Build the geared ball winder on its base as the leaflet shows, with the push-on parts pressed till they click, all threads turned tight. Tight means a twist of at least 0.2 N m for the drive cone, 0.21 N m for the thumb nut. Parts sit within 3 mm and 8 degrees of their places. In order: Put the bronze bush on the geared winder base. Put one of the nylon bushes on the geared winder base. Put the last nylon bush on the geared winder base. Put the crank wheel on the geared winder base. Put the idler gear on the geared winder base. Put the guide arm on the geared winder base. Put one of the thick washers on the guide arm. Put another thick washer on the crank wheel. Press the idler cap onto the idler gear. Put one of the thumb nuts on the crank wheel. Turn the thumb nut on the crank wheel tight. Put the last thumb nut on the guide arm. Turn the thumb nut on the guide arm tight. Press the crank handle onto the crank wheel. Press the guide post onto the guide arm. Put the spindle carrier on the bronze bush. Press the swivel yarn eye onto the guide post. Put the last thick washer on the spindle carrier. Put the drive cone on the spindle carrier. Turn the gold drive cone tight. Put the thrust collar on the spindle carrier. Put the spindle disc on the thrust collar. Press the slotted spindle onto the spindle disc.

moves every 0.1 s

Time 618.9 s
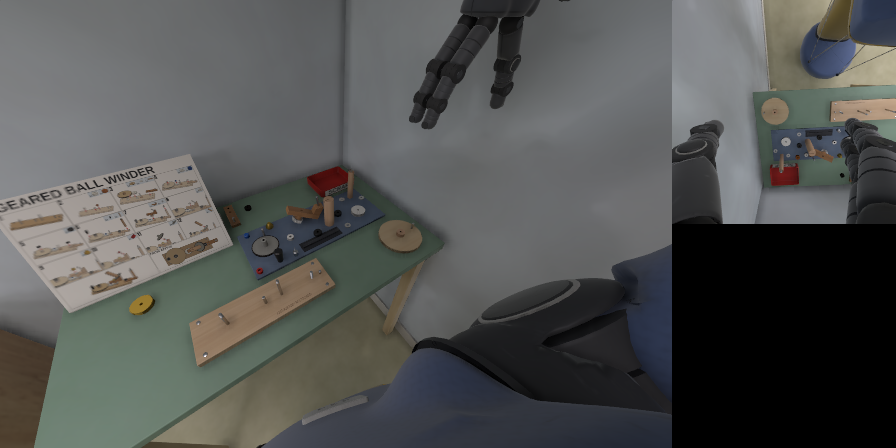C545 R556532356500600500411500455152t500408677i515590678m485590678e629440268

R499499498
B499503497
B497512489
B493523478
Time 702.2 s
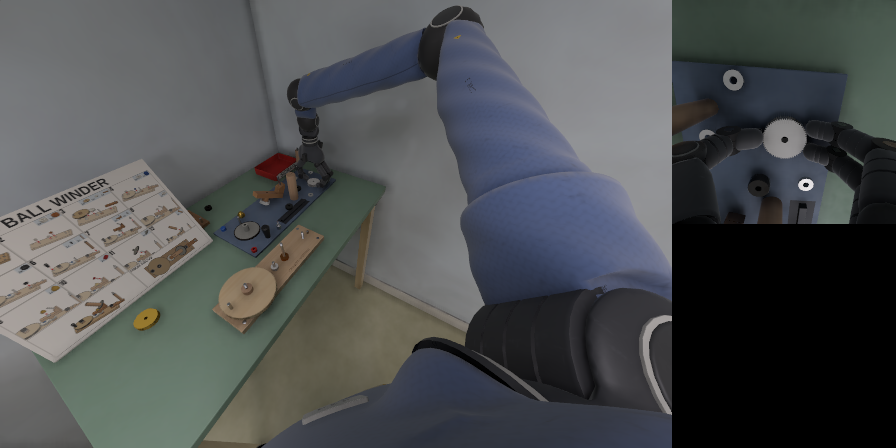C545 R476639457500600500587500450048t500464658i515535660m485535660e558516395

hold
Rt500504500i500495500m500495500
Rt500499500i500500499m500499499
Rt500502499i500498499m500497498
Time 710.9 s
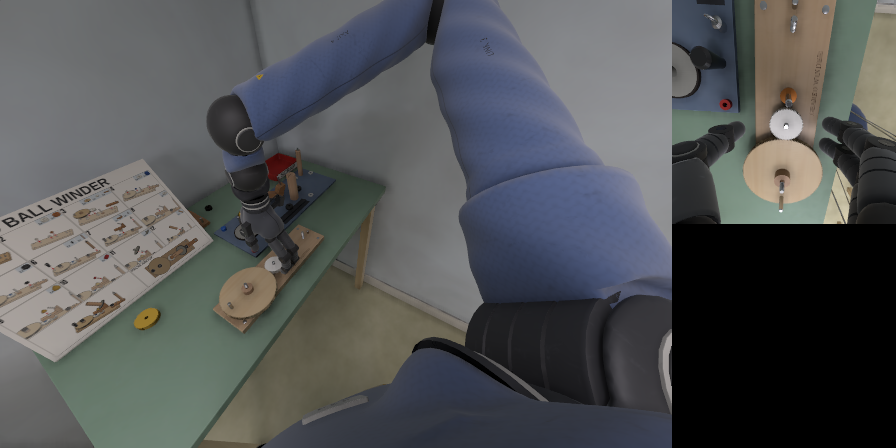C545 R455622348497600500586502448103t500436677i515561678m485562678e549500390

R488459511500511499500t500497499i500505500
R474466524500520499500e494484493
R462478535500526499500t500499500e482493496
R455490542500528499500e472502500
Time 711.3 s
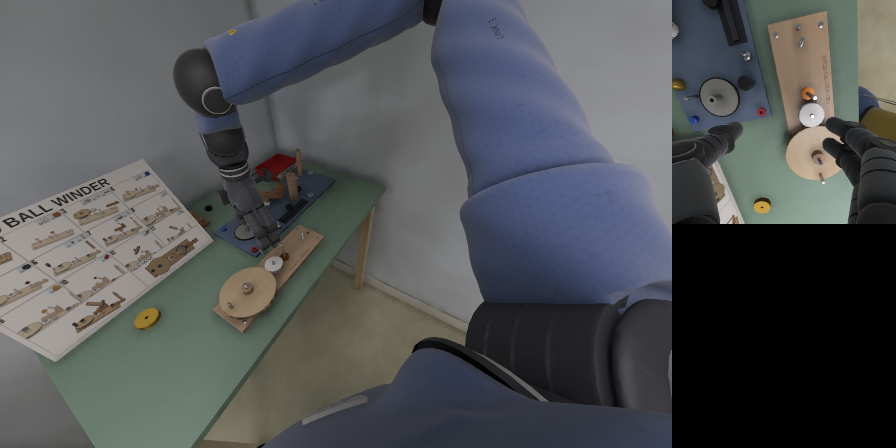C545 R443610360499600500566501425108t500434676i515564678m485565678e546492387

R454498545500529499500e468509502
R454500544501528500500e464502498
R454501544501528500500e461495492
R453499544502528500500e459499493
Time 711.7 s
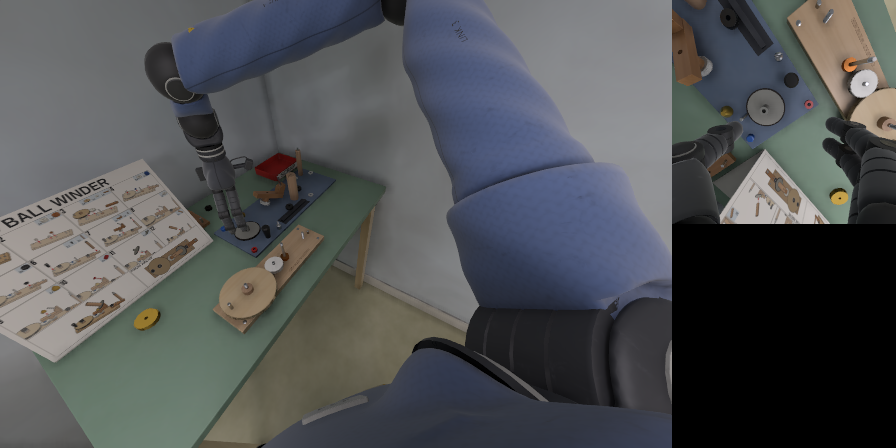C545 R426610376500600499535499406108t500434677i515564678m485565678e531492385

R454499545502528500500e459511497
R454500546501528500500e458517498
R454501546501528500500e455518496
R453501544502528500500e449509488
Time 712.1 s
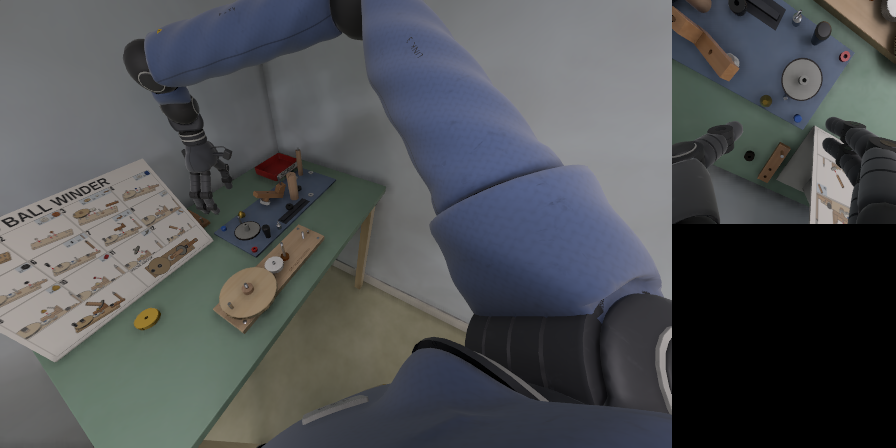C545 R407610396501600499494499400108t500434677i515564678m485565678e512497383

R453500544502528500500e446509484
R453501544502528500500e444520484
R460511538502524501500e449530489
R470527528502518501500
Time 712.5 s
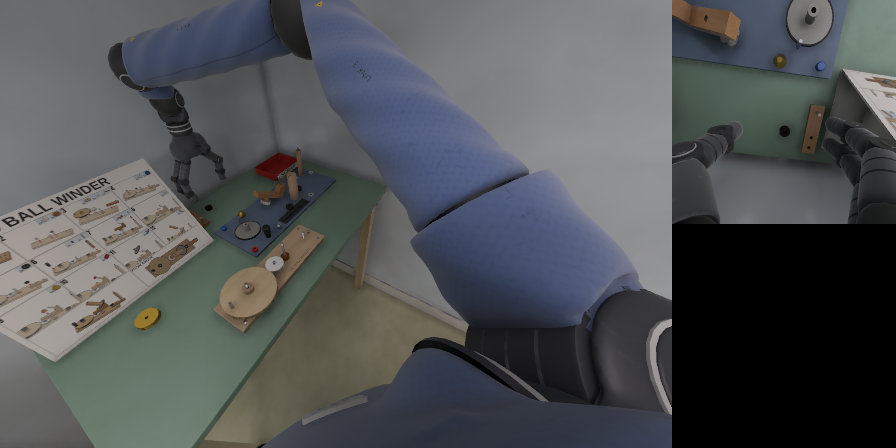C545 R387613416500600498453499412108t500434677i515564678m485565678e490504377

R480536511502511501500
R486537494
R489530483
R490522480
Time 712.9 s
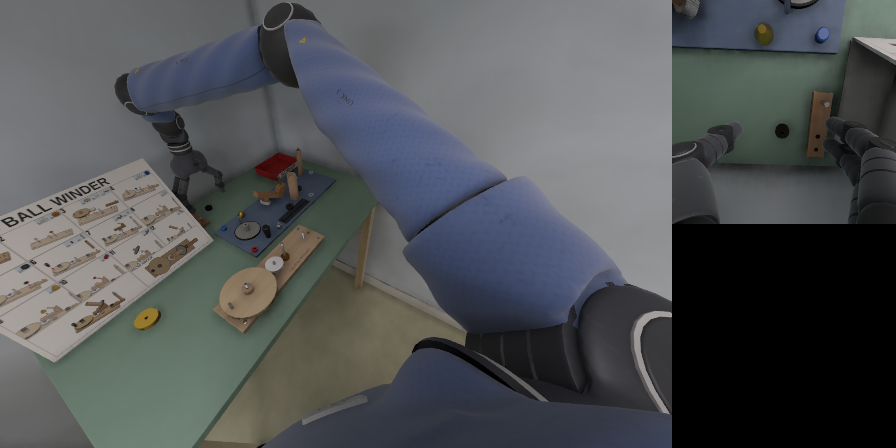C545 R381626415500600499447499415108t500434677i515564678m485565678e482515377

R491515484
R494510489
R496505493
hold
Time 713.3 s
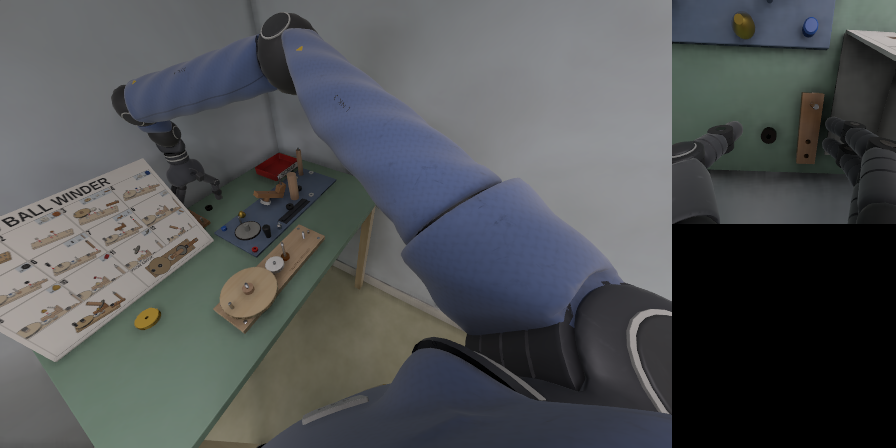C545 R378631410500600500447500415108t500434677i515564678m485565678e481518377

hold
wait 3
R501499498
hold
R500499499
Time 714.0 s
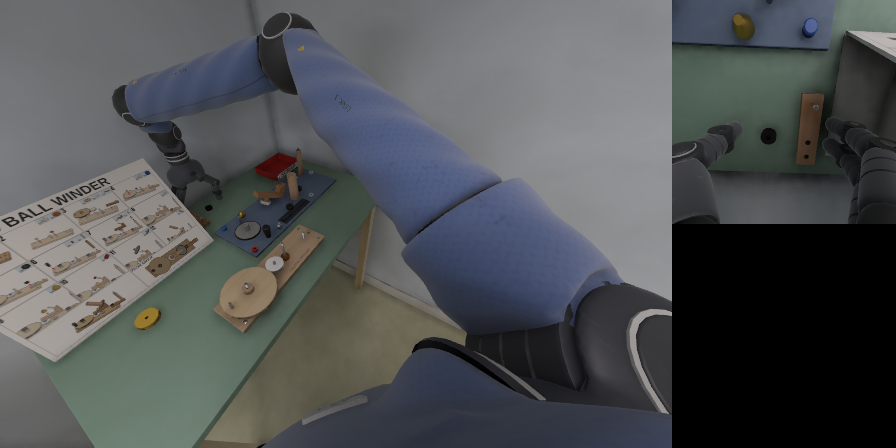C545 R379631410499600500447500415108t500434677i515564678m485565678e481518377

hold
hold
hold
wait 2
R500505495
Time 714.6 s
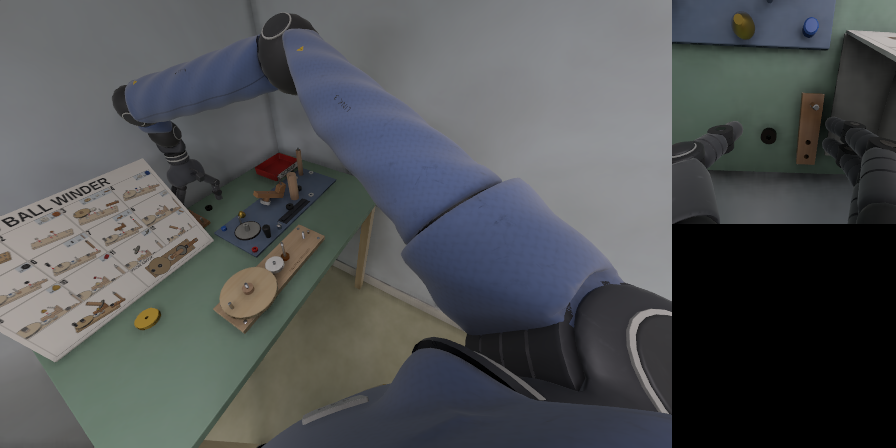C545 R379631410499600500447500415108t500434677i515564678m485565678e481518377

R500511493500499499500
R499513494500498499500
R499510497500498500500
R501505499
